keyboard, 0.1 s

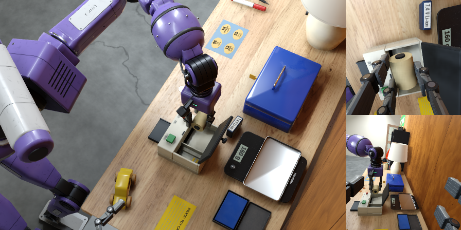R -46 1052 338, 63 7 77, 77 4 -63, 128. L 93 1331 749, 6 100 -1, 88 -5 -48, 40. Camera 1470, 1 87 50, 100 -1 0

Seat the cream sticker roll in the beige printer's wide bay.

L> a2 f4 s4 e1 j1 x10
